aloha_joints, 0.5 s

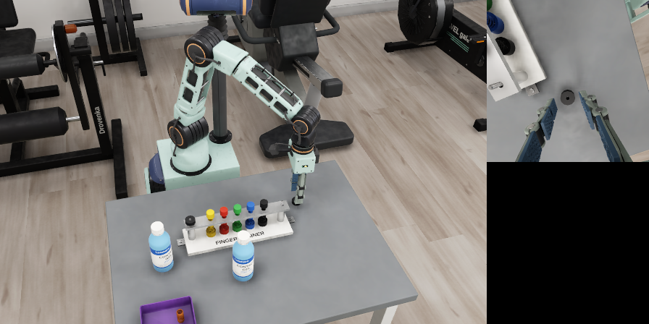R joints -30 11 14 108 -3 62 -37, 342 287 950, 0 0 -100, -99 13 0, 45. Torso joints 243. Base. Camera 1325 -162 2034, -72 20 -67, 26 97 1
[-0.527, 0.189, 0.242, 1.880, -0.050, 1.081, -0.654, 0.33, 0.243, 0.000, 0.000, 0.000]

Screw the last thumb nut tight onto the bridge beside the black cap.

[-0.528, 0.214, 0.241, 1.912, -0.059, 1.022, -0.648, 0.33, 0.243, 0.000, 0.000, 0.000]
